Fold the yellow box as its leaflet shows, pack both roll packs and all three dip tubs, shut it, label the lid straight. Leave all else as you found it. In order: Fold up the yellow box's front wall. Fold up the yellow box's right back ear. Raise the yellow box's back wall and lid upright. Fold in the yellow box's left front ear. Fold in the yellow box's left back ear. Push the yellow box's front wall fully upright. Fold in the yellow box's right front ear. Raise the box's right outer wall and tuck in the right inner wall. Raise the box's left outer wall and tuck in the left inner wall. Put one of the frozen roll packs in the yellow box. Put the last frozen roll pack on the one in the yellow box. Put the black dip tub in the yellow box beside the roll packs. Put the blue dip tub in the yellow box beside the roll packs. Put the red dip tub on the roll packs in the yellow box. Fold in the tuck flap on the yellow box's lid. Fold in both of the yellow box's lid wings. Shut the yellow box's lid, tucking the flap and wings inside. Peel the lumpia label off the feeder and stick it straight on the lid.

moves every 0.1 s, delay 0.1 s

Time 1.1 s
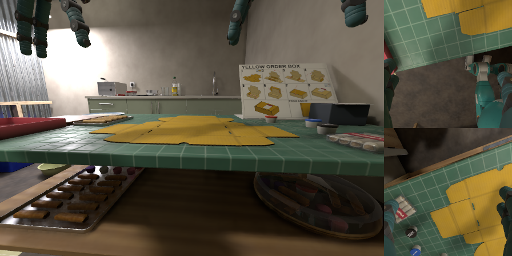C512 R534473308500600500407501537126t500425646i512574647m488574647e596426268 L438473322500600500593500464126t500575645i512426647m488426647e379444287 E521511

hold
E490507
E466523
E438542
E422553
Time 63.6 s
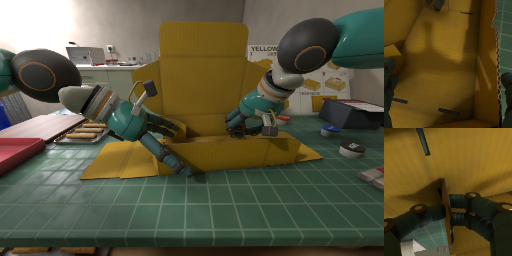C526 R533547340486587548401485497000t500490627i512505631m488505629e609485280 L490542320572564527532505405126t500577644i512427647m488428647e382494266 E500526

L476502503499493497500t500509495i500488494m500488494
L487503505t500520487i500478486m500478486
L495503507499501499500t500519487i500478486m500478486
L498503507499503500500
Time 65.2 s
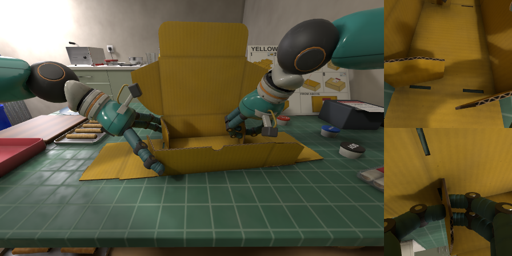C526 R533547339486587548401485497000t500490627i512505631m488505629e609486280 L484544327578562512514500401126t500595632i512413639m488415640e386496269 E500526

L504502500499501500500i500499499m500515505
Lt500494504i500509504m500506502
L504502500t500482510i500520508m500513504
L503503500t500470514i500528510m500522507
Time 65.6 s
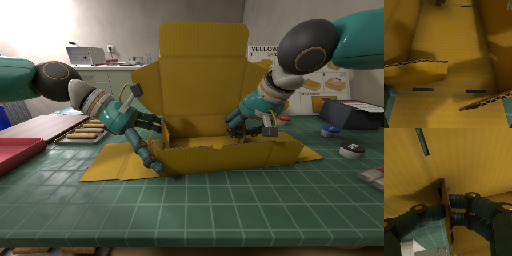C526 R533547339486587548401485497000t500490627i512505631m488505629e609486280 L484544328578561511514500401126t500595632i512416640m488422644e386496269 E500526

L503504499t500470513i500526509m500525508
L503506499t500468513i500527509m500531508
L504507499t500467513
L504508499
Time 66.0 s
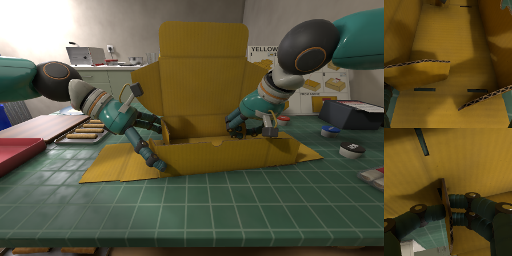C526 R534547339486587548401486496000t500490627i512505631m488505629e609486280 L484544328578561511514500401126t500589636i512424644m488427646e386496269 E500526

Li500524508m500529507
Li500529508m500530507
L505509498
hold
Rt500516491i500486491 L505509498
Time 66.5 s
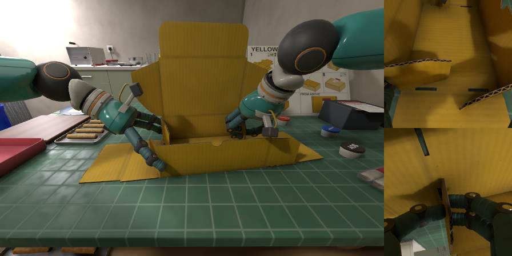C526 R534547340486587548401486496000t500490627i512505631m488505629e609486280 L484544328579561511513500401126t500590636i512425645m488428647e386497269 E500526

Rt500508496i500493496m500492497
R501514498t500499500i500499500m500499500
R501513498t500498500i500501500m500501500
R501510498t500497500i500503500m500503500
R500501500t500497500i500504500m500504500
R500498501t500495502i500509500m500508501
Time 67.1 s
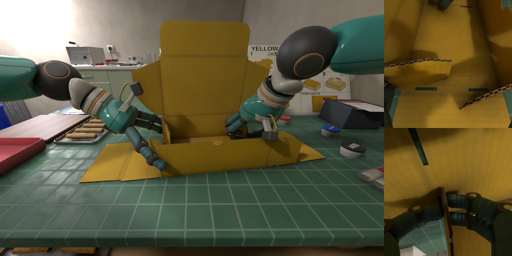C526 R534550338486588546401485497003t500487627i512506631m488507629e609486280 L484544328579561511513500401126t500590636i512426645m488428647e386496269 E500526

R502492500499499500500t500491502i500512500m500511501
R504483497497497500500t500483502i500518500m500518501
R510472492494493499500t500482503i500519500m500519500
R517463487490490499500t500489501m500515500
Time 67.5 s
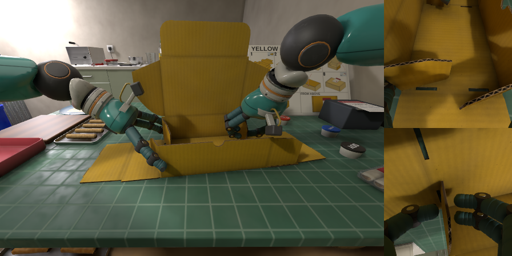C526 R535544337484589543401485494029t500475629i512521631m488520631e612481279 L484544328579561511513500401126t500591636i512426645m488428647e386496269 E500526

R529471482488490498500
R543489478487491496500
R551502475486493495500
R553507474486494495500
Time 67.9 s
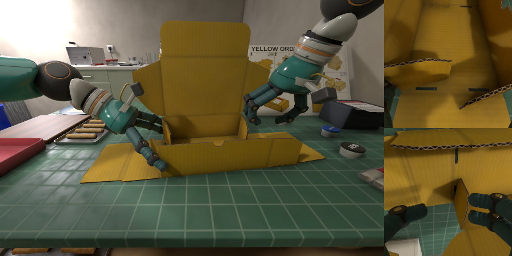C526 R550534328484596524402488482047t500467630i512531631m488532630e622470270 L484544328579561511513500401126t500591636i512426645m488428647e386496269 E500526

R544513471489493496500
R531523465493493497500t500500499
R516532473496496498500
R503537490498501500500e500513499
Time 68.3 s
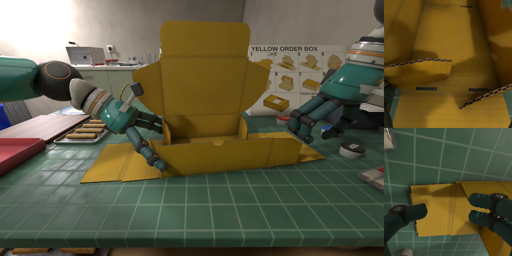C526 R567542314487599510404490474047t500467630i512532631m488532630e629468260 L484544328579561511513500401126t500591636i512426645m488428647e386496269 E500526

R493530508498505500500e492516512
R488513522499507500500e486514520
R484503527499505500500 Le501500501
R481501526
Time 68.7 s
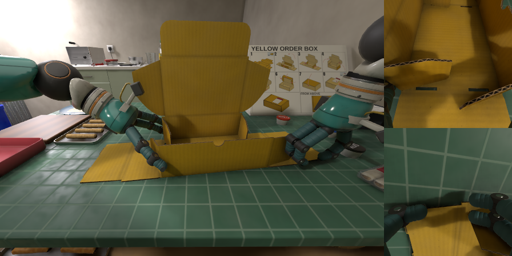C526 R563551318488599508402489481048t500467629i512532631m488532630e624474268 L484543328579561511513500401126t500591636i512426645m488428647e386496269 E500526

R477500522500501500500
R473501516
R466501510
R461500503m500504501
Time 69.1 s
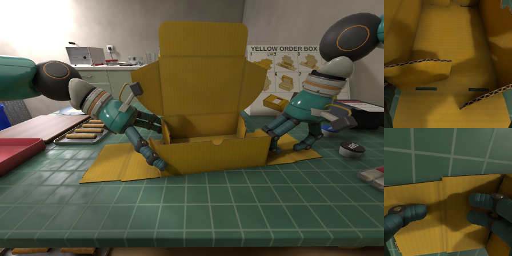C526 R555551327487599509402489482045t500467629i512532631m488527630e617478275 L483544329578561512516500401126t500590636i512425645m488428647e385495269 E500526

R457501494m500507501
R455502485i500505500m500509501
R499501501500500500500t500503500i500508500m500504500 L499501501500500500500
R523501509i500508500m500499500 L490501507
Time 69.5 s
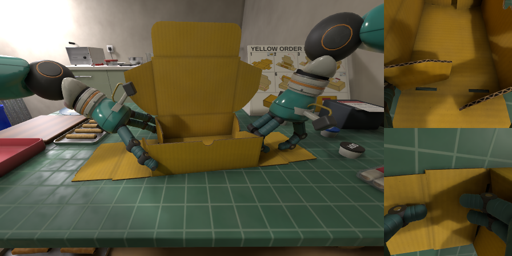C526 R542551324481598508404483479046t500467629i512528631m488533631e616480276 L483544328579560510512500401126t500591635i512427645m488429647e385495268 E500526

Ri500502499m500496499
Ri500499500
Li500525506m500527505
Ri500498500
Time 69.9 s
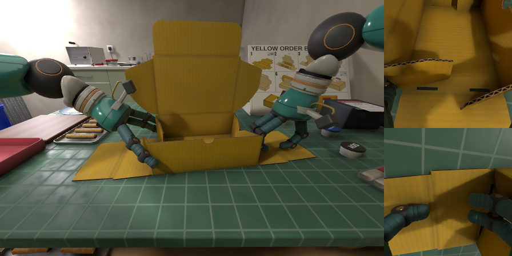C526 R549550326483598509403485481043t500470629i512530630m488530631e616479275 L480543330578561512514501401126t500592635i512428646m488429648e384495268 E500526

Ri500499500
hold
hold
hold
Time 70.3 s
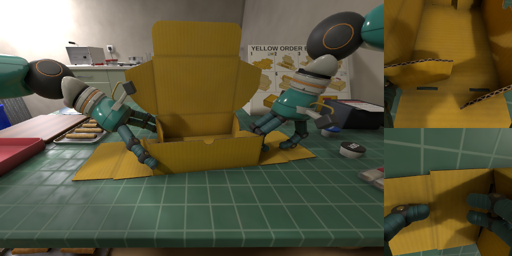C526 R549550326484598509403486481042t500470629i512529630m488530630e616479275 L480543330578561512515501401126t500592635i512428646m488429648e384495268 E500526

R512497503499506498500t500497500i500503500m500502500 Lt500465513i500522506m500525505
R525492507498513498500i500504500 Lt500466513i500521506m500524505
R534487517496520502500i500503500 L500503500t500467513i500520506m500523505
R538488524494524506500 L500504500t500468513i500519506m500523505
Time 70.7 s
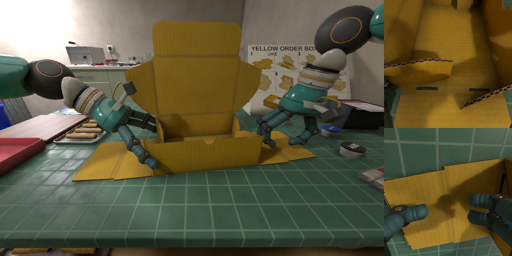C526 R559547330485599508401485499047t500467629i512532630m488531630e619476273 L480544329578561512515501401126t500592635i512427646m488429647e384495268 E500526

R533500523494521508500m500501500 Lt500469513m500522505
R524514518496514507500 L500505500
R513517510498507504500
R504514503 L500506500
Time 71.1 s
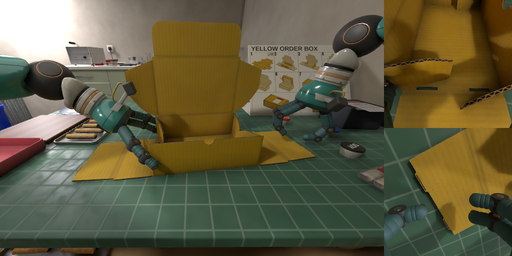C526 R569550338477597506406477523048t500467629i512532630m488532630e620478272 L480544330578561512515501401126t500592635i512427645m488429647e384495268 E500526

R500510501 Lt500465513i500523506m500525505
R500507501 L500507500t500463514i500525507m500527506
Lt500462514
R500502500
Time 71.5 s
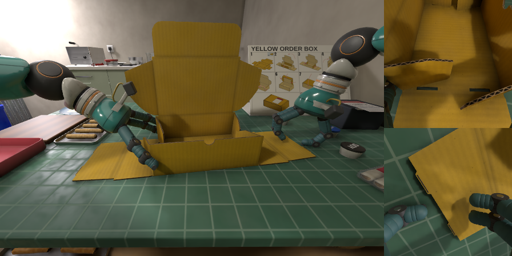C526 R569552338478597506406477523047t500467629i512532630m488532630e619480272 L480544330578561512515501401126t500592635i512427646m488429647e384495268 E500526

Rt500499501
hold
hold
R496501500
R492500500 Lt500464513i500523506m500526505
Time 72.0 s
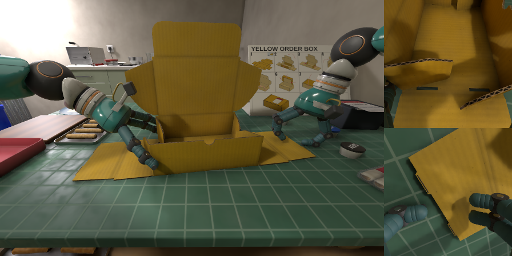C526 R569552338478597506405477523048t500467629i512532630m488532630e619480272 L480544330578561512515501401126t500592635i512427646m488429647e384495268 E500526

R491500500t500499501 Lt500465513i500522506m500525505
R492501500500500500500
R492501499 Lt500467513i500520506m500523505
R492501499t500500501
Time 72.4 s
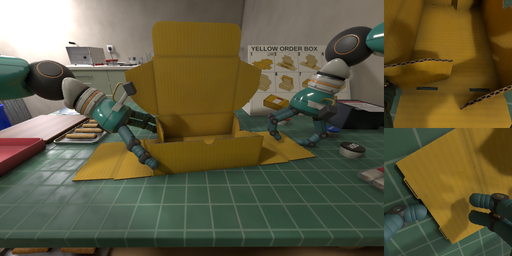C526 R565552338478597506405477523049t500466630i512532630m488532630e618480273 L480544330578561512515501401126t500592635i512427646m488429647e384495268 E500526

R493501500
R493501499 Lt500468513i500519506m500521505
Rt500504500
R495501499t500505499 Li500518506
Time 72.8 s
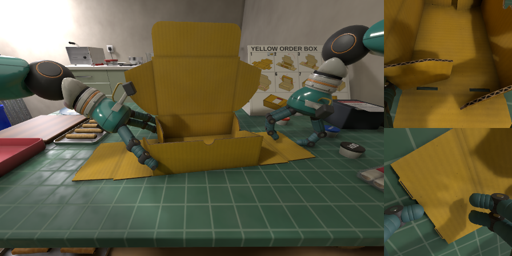C526 R564552338479598506405478523052t500463631i512532630m488532630e618480273 L480544330578561512515501401126t500592635i512426645m488429647e384495268 E500526

Rt500506499 Li500519506
R495501499t500507498e499497501
R495500499t500508498
R495499500t500508499
R494497500t500509499
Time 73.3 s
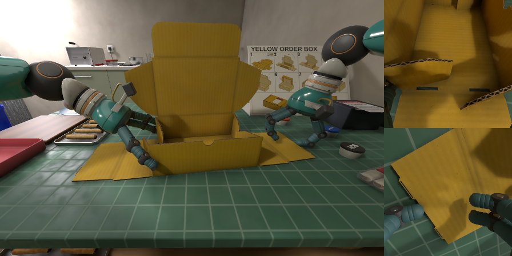C526 R564552337479598506405478523052t500463631i512532630m488532630e618479273 L480544330578561512515501401126t500592635i512426645m488429647e384495268 E500526

R493493500
R492491500t500510499 Lt500463514i500524507m500526506
R491492500t500511499 Lt500461514i500525506m500527505
R491492499
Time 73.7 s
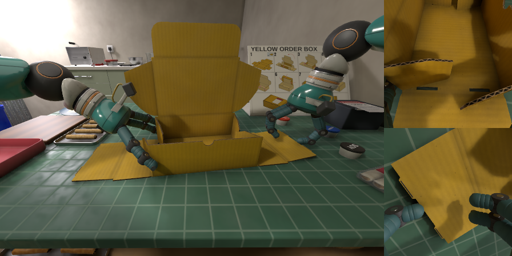C526 R564549337479598506405478523052t500463632i512532630m488532630e618478274 L479544330578561512515501401126t500591635i512426645m488429647e384495268 E500526

R490492499t500512498 Li500525507
R489492499t500513497
R489493500 Lt500462514i500521506m500526505
R488493499 Lt500465513i500521506m500524505
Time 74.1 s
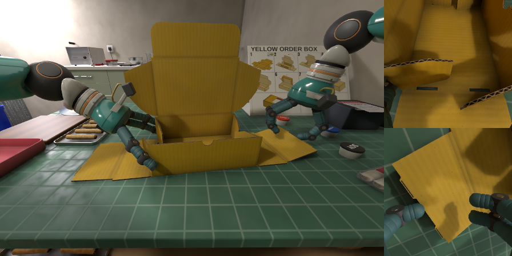C526 R563546337479598506405479523051t500464632i512532630m488532630e618476274 L479544330578561512514501401126t500591635i512427645m488429647e384495268 E500526

R487494499t500513498 Lt500466513i500520506m500523505
R487495499
R486496499t500512499 Lt500467513i500518506m500522505
R486498500 Lt500468513m500521505
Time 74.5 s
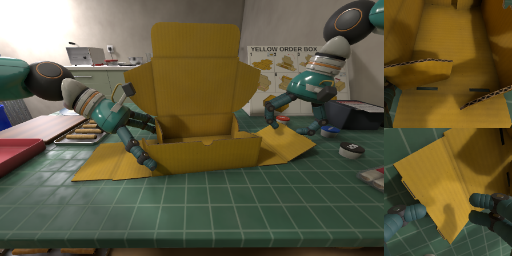C526 R561542337480598506405479523049t500466631i512532630m488532630e617475275 L479544330578561512514501401126t500591635i512427645m488429647e384495268 E500526

R488500500
hold
R491504500
hold
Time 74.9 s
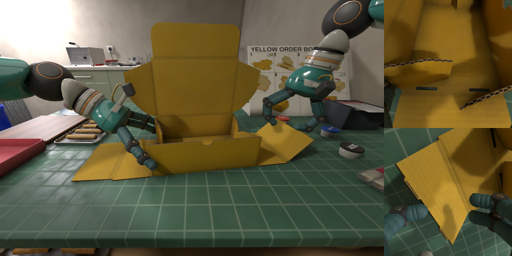C526 R560540337480598506405479523047t500468631i512532630m488532630e617475275 L479544330578561512515501401126t500591635i512426645m488429647e384495268 E500526

hold
Rt500507501
Lt500463514i500524507m500526506
Rt500503502 Lt500461514i500525507m500527506
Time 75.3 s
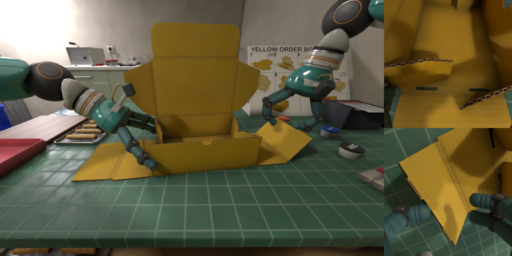C526 R558541336479598506405478523042t500473630i512532630m488532630e617475275 L479544330578561512515501401126t500591635i512426645m488429647e384495268 E500526

Rt500499501
R501499501t500497501
R505498501t500496500
R510498502t500496500 Li500524507
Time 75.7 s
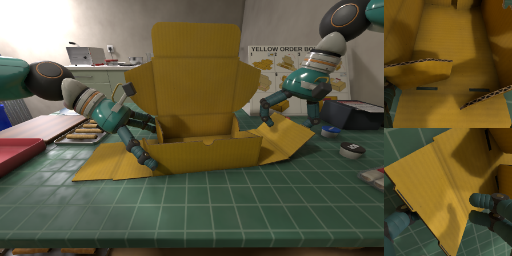C526 R558541336478597506405477523043t500472632i512532630m488532630e617475275 L479544330578561512515501401126t500591635i512426645m488429647e384495268 E500526

R514499502t500496500 Lt500464514i500522507m500525506
R516504502t500496500 Li500521506m500524505
R516514503 Lt500466513i500520506m500523505
R513522503t500498499
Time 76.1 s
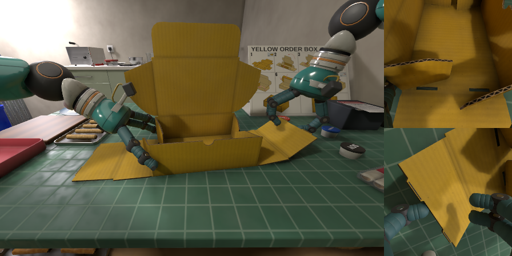C526 R564542337478597506405477523048t500467632i512532630m488532630e619476273 L480544330578561512515501401126t500591635i512426645m488429647e385495268 E500526

R505525501t500500498
R496521500 Lt500467513i500519506m500522505
R485511499
R481499498500501501500t500500499
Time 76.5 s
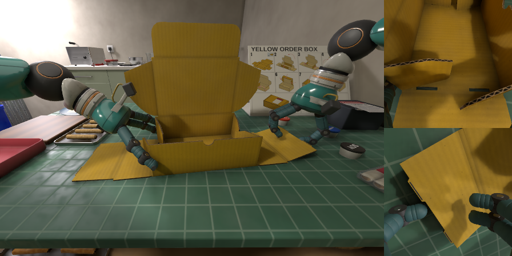C526 R565551337478597506405477523048t500467630i512532630m488532630e618480273 L480544330578561512515501401126t500591635i512426645m488429647e384495268 E500526

R483486498500502504500e500493503
R486477499500502506500
R487473499501502507500
R487471499502502509500
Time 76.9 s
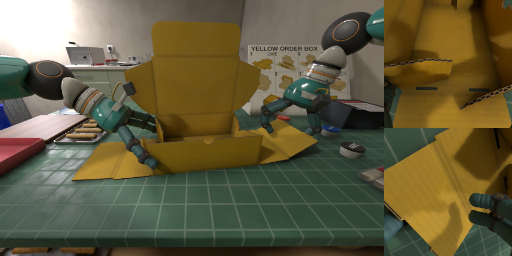C526 R557543336472596507408471525049t500466630i512532630m488532630e619476273 L480544330578561512515501401126t500591635i512426645m488429647e384495268 E500526

R486472498502502510500
R485474497502502509500t500501499
R482475497503502509500
R480478496503502508500
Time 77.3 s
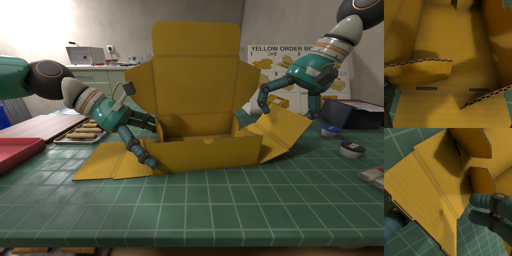C526 R550531335459591512413458527049t500466630i512532630m488532630e622473271 L480544330578561512515501401126t500591635i512426645m488429647e384495268 E500526

R477481495502502507500
R477484496501502506500
R481488497501502504500t500501499
R486491498501502503500
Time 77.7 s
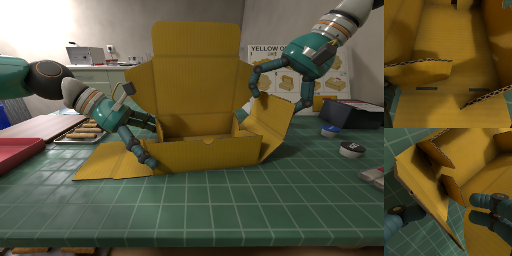C526 R541523333451586516419449528049t500466629i512532630m488532630e621473271 L480544330578561512515501401126t500591635i512426645m488429647e384495268 E500526

R493496499t500502500
R498500500
hold
hold
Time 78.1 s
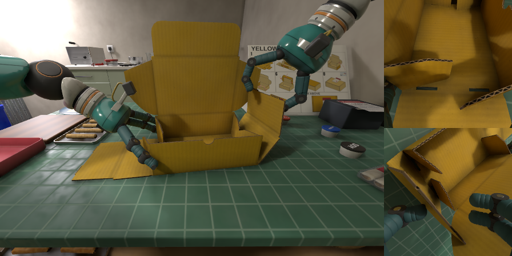C526 R538521333450585517420447529048t500467629i512532630m488532630e621473271 L480544330578561512515501401126t500591635i512426645m488429647e384495268 E500526

R492500500500502500500
R483499498501504500500t500500501e495497506
R476499497501507500500
R473500497499511500500
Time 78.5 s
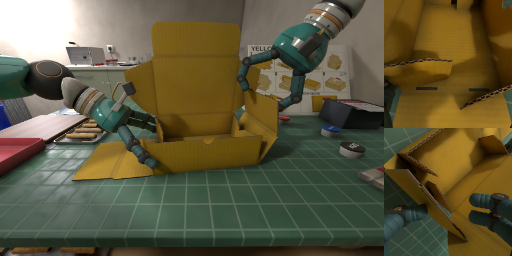C526 R533520332451585520422447532047t500468629i512532630m488532630e619472274 L480544330578561512515501401126t500591635i512426645m488429647e384495268 E500526

R477503499495520501500t500499501
R484505502491529501500t500499501
R489508503488537502500
R493510504486542504500t500499501
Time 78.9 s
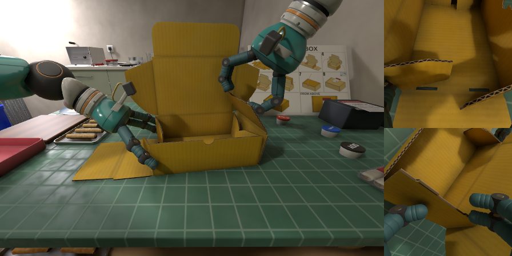C526 R524522332459587528438451562048t500467630i512532630m488532630e612474280 L480544330578561512515501401126t500591635i512426645m488429647e384495268 E500526

R499511504483543509500
R504511503482541513500 Lt500476511i500513505m500516505
R508512502481540515500t500500501e504510495 Lt500492505i500504502m500505502
R509512502480540517500t500500501e507510492 Lt500501500i500499500m500499500
